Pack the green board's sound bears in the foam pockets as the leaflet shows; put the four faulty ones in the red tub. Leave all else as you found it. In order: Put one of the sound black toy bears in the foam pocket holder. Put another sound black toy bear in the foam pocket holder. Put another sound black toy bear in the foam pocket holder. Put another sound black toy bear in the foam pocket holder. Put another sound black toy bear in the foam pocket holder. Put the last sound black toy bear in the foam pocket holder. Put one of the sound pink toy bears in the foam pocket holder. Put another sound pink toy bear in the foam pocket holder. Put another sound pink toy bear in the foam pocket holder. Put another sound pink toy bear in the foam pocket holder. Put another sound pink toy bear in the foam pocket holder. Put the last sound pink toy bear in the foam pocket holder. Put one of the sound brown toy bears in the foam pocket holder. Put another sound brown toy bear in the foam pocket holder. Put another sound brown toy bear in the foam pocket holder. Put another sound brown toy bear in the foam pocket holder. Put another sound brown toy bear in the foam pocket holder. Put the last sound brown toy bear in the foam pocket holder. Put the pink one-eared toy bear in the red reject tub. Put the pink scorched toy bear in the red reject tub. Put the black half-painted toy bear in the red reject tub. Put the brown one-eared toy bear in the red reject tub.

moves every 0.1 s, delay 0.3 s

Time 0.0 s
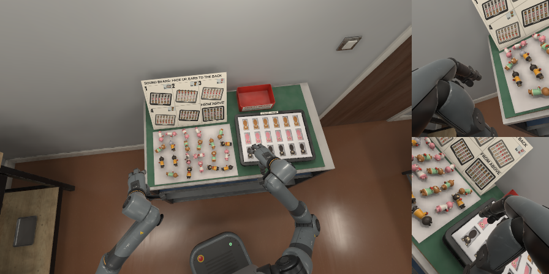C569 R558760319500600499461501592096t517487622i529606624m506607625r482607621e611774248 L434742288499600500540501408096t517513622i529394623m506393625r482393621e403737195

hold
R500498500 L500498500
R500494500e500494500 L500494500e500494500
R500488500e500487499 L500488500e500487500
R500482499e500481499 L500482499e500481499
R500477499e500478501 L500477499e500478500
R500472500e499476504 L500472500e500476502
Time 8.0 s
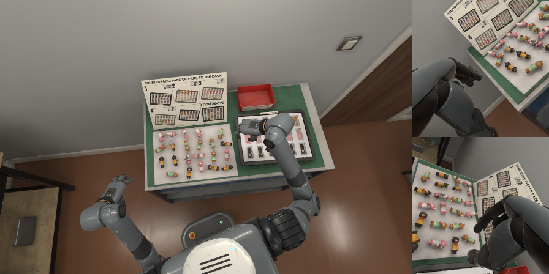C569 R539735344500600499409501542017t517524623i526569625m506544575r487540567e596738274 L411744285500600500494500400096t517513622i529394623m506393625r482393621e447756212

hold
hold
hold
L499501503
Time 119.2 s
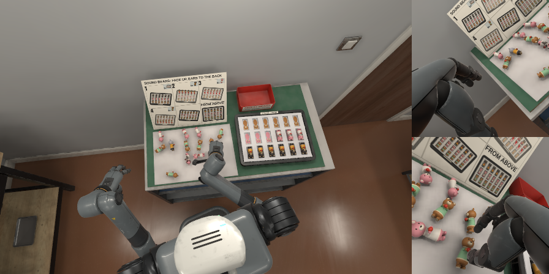C569 R503781334501600500510500599017t517523624i526569625m506544575r487540567e568754254 L409744290500600500494500400096t517513622i529394623m506393625r482393621e445756216

R500500500
hold
hold
R484504502t500498500i500502500
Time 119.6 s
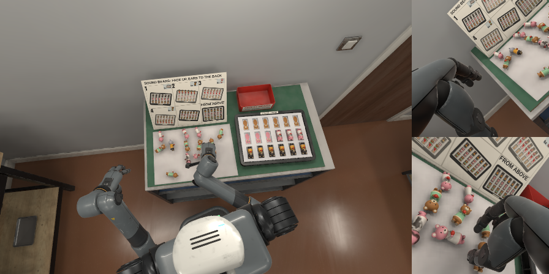C569 R499782333500600500509500600017t517523624i526569625m506544575r487540567e566755255 L409744290500600500494500400096t517513622i529394623m506393625r482393621e445756216

R469509504e484502522
R465513505e486501529
R472515505e490499527
R484517503e496499515
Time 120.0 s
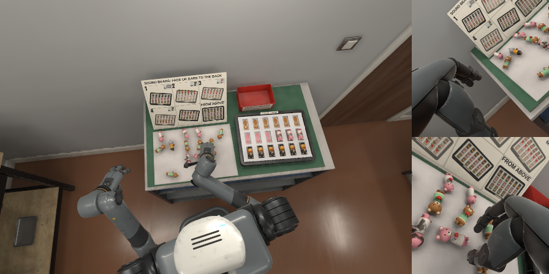C569 R492784334500600500509500600019t517522624i526570625m506544575r487540567e562755259 L410744290500600500494500400096t517513622i529394623m506393625r482393621e445756216

R495518501t500504500i500497500
R500516499t500506500i500495500
R500511499t500506500i500495500
Rt500505500i500494500
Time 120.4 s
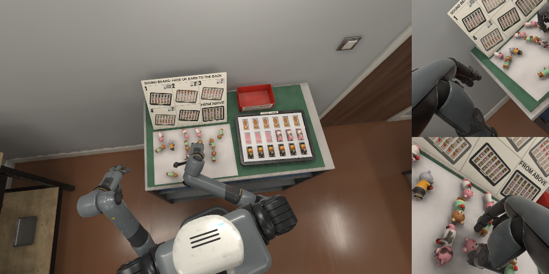C569 R484791335500600500509500600018t517522624i526570625m506544575r487540567e560755266 L409744290500600500494500400096t517513622i529394623m506393625r482393621e445756216

R500502500t500501499i500498499
Rt501505498i500494498m500500499r500500499
Rt501509497i499491497m500500497r500500497
R501498500t501511498i499490498
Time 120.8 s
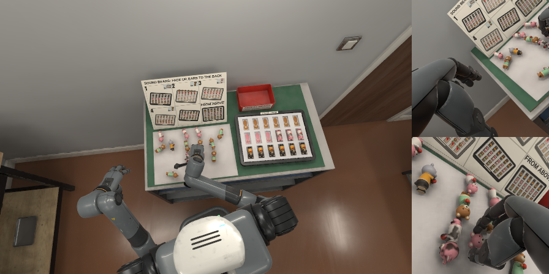C569 R484794335500600500509500600012t517526624i525566625m506544575r487540567e560755266 L409744290500600500494500400096t517513622i529394623m506393625r482393621e445756216

R500488500t501510498i499490497m500500497r500500497
R502476501m500500497r500500497
R514464503500497500500t502509498m500500497r500500497
R529460506500493500500m500500497r500500497
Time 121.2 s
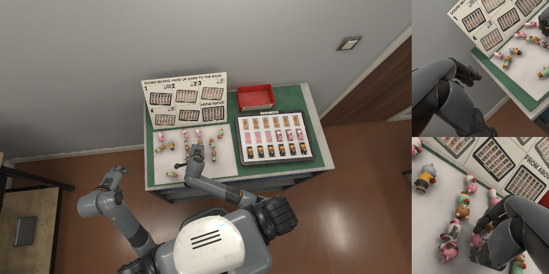C569 R485792335500600500509500600011t516528623i525565625m506544572r487540564e560755266 L409744290500600500494500400096t517513622i529394623m506393625r482393621e445756216

R541472509500488500500e539492501
R546489509500483499500m500500497r500500497
R544497509500481499500
R539499508500481500500m500500497r500501498
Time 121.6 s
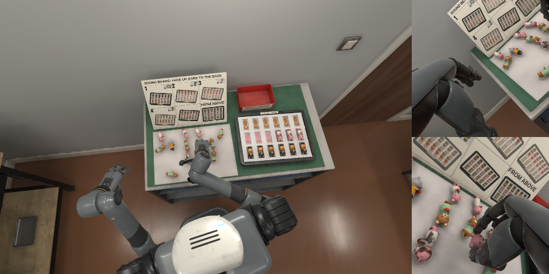C569 R495778338500600500499500600011t516527623i525565625m506544568r487540560e569753266 L409744290500600500494500400096t517513622i529394623m506393625r482393621e445756216

R537499508500480500500
R537499508500480500500
R538499508500481500500t503510498m500501498r500501499
R538499508500481500500
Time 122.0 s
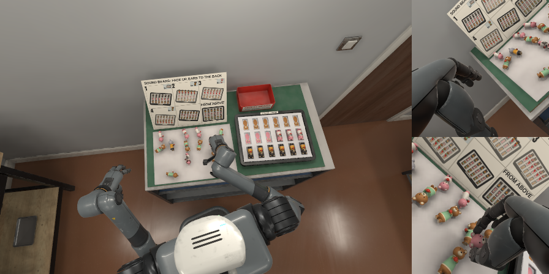C569 R513777341500600500470500595011t516527623i525565625m506544565r487541558e590745263 L409744290500600500494500400096t517513622i529394623m506393625r482393621e445756216

R538499508500481500500
R537499507500481500500
R537499507500481500500
R538499508500481500500
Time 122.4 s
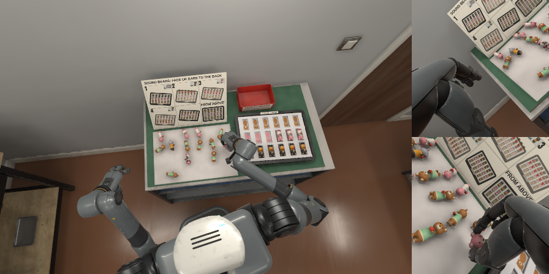C569 R529777345501600500444500583011t517527623i525565625m506545563r487542557e607732262 L409744290500600500494500400096t517513622i529394623m506393625r482393621e445756216

R538500508500481500500
R538500508499481500500
R538499508499480500500
R537499508500480500500
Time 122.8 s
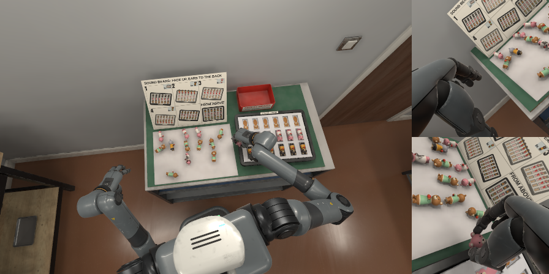C569 R545776348501600500423500563011t517527623i525565625m506545563r487542557e618713264 L409744290500600500494500400096t517513622i529394623m506393625r482393621e445756216

R538499508500481500500
R541499508499481500500
R546501510499483500500
R549504510499487500500
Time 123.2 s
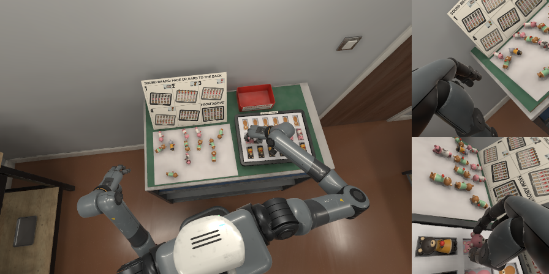C569 R562776352500600501408500539011t517527623i525565624m506545563r487542557e622703268 L409744290500600500494500400096t517513622i529394623m506393625r482393621e445756216

R539508508499492500500
R525510505
R511507502
R503502500
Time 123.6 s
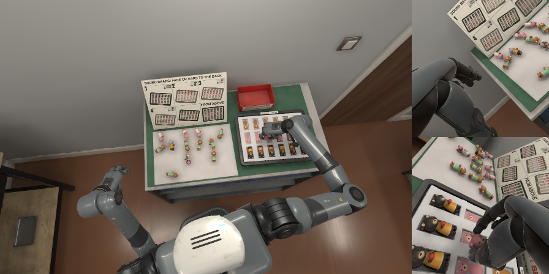C569 R581777356499600500402499520011t517527623i525565624m506545563r487542557e620705270 L409744290500600500494500400096t517513622i529394623m506393625r482393621e445756216

hold
hold
R501507501500498500500
R501513502500497500500
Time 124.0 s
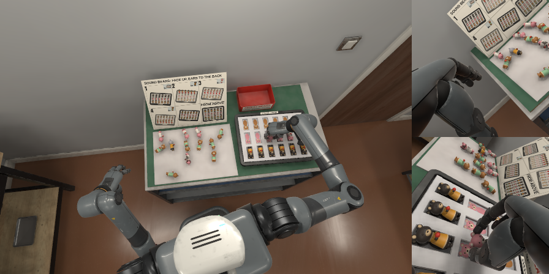C569 R583779356500600500402500520011t517527623i525565624m506545563r487542557e620706271 L409744290500600500494500400096t517513622i529394623m506393625r482393621e445756216

R501515502500497500500
R500513501501497500500t502507498i500493498r500501500
R499510500t501503500i500498500r500501500
R500505499t500499500i500501500r500499500
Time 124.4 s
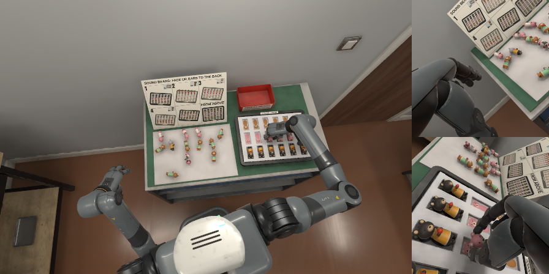C569 R584783357500600499401500516011t517527623i525565624m506545563r487542557e618709273 L409744290500600500494500400096t517513622i529394623m506393625r482393621e445756216

Rt500499500i500501500r500499500
R500500500t500498500i500501500
Rt500498500i500502500
Rt500495500i500505500m500500502r500500502
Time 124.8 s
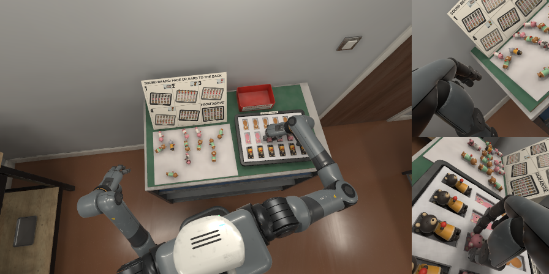C569 R584786356500600500401500515014t517526624i525567625m506545563r487542557e618710273 L409744290500600500494500400096t517513622i529394623m506393625r482393621e445756216

Rm500499506r500499505
Rm500498507r500499505
R500498500m500499507r500499506
R499488500m500500506r500499505
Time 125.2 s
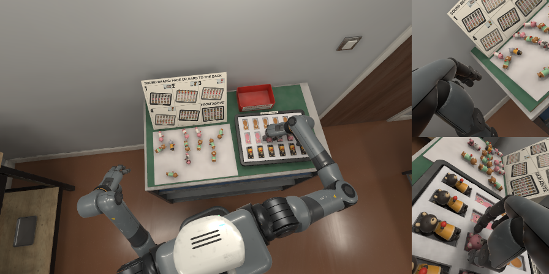C569 R584786357500600500401500515020t517522624i526571625m506544566r487541559e618711273 L409744290500600500494500400096t517513622i529394623m506393625r482393621e445756216

R495478500t501504500i500497500r500500504
R477476502t500506500i499495500e504487503
R455481504t500505500r500500501e500491510
R440490506501499500500t500501500i500499500
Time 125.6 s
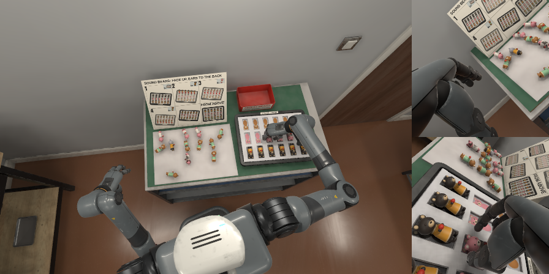C569 R583781357500600500401500515020t517521624i526571625m506543574r487540566e619708273 L409744290500600500494500400096t517513622i529394623m506393625r482393621e445756216

R433498507t501505499i500495499m500500499r500500499
R431502507502499501500t500500499i500499500m500500501r500500501
R431502506503499501500t500504499i500496499m500500499r500500499
R430502506504498501500t500499501i500501501m500500501r500500501
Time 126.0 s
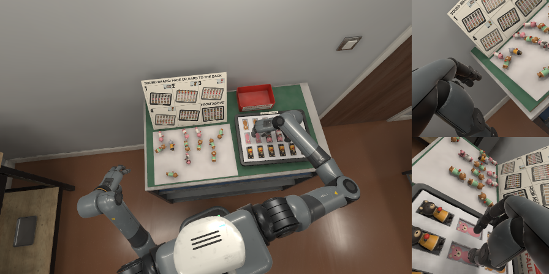C569 R560776359500600501401500514013t517526623i525567625m506544574r487540566e617708279 L409744290500600500494500400096t517513622i529394623m506393625r482393621e445756216

R430502506504498501500t500501501i500498500r500500499
R430502506504498501500t500505499i499494498m500500498r500500498
R431503507504498501500t500499500i500501500m500501500r500500501
R430503507503498501500m500500501r500500501
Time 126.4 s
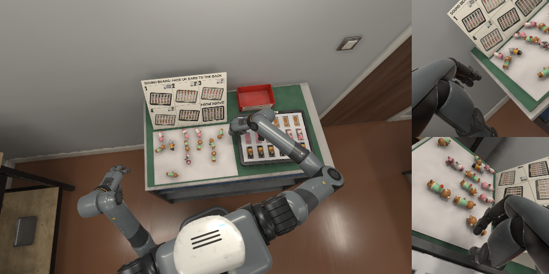C569 R530778362500600505401499511010t517528623i525565625m506543575r487540566e607716290 L409744290500600500494500400096t517513622i529394623m506393625r482393621e445756216

R430503507503499501500
R431502507504499501500
R431502506504498501500
R430503506504498501500
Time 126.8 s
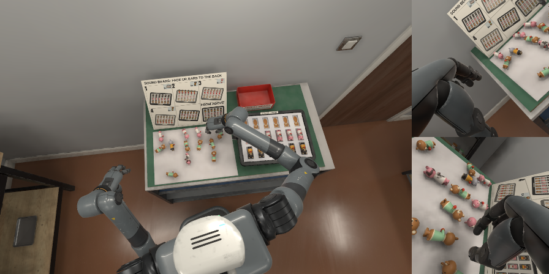C569 R501779365499600509400498509011t517527623i525565625m506544575r487540567e591726301 L409744290500600500494500400096t517513622i529394623m506393625r482393621e445756216

R430503507504498501500
R431503507503499501500
R431503506503499501500
R435503506
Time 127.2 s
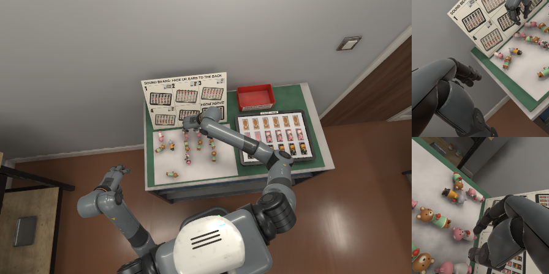C569 R471780369497599514400497506011t517527623i525566625m506544575r487540567e568730310 L409744290500600500494500400096t517513622i529394623m506393625r482393621e445756216

R442503506502499501500
R456502504
R471502502
R487501501
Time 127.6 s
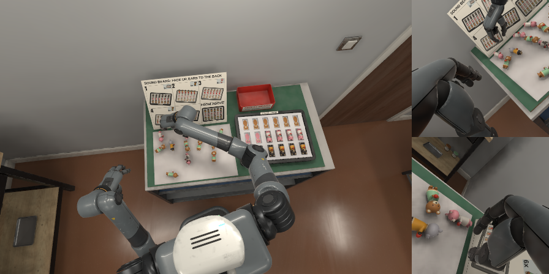C569 R444781372496599516400496504011t517527623i525566625m506544575r487540567e542728315 L409744290500600500494500400096t517513622i529394623m506393625r482393621e445756216

hold
hold
hold
R499504496500500502500
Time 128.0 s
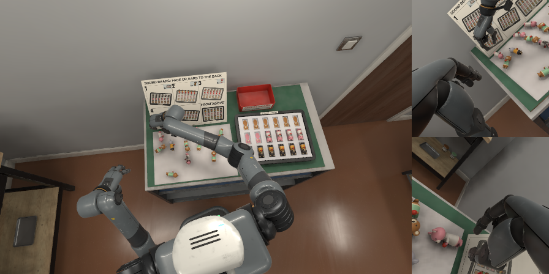C569 R436781372496599516400495504011t517527623i525566625m506544575r487540567e534725315 L409744290500600500494500400096t517513622i529394623m506393625r482393621e445756216

R499507491499500505500
R499510488498500507500
R500511488498500507500
R500513492499500505500
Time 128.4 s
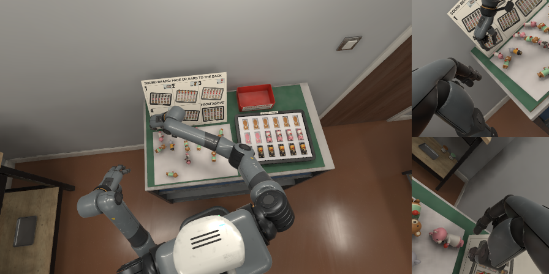C569 R435783370493598516400492504011t517527623i525566625m506544575r487540567e536727314 L409744290500600500494500400096t517513622i529394623m506393625r482393621e445756216

R500514497
R498514499
R496512499
R495506499
